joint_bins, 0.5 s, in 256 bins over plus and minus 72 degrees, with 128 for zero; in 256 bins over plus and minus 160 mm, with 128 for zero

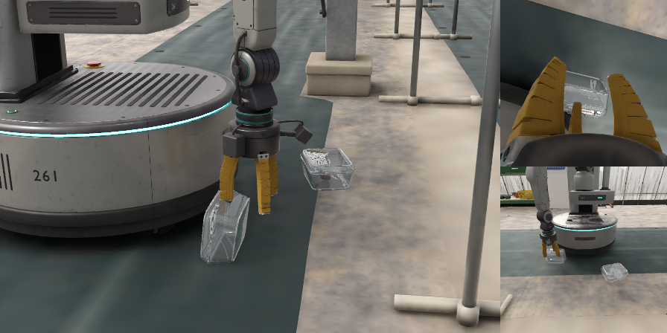R joints 36 85 95 1 115, 356 -214 99, -2 1 -100, 48 -88 -2, 73. Torso joints 18. Camera 530 -1353 575, -15 93 -34, 99 15 -1

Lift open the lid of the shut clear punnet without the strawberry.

131 126 135 123 126 78 128
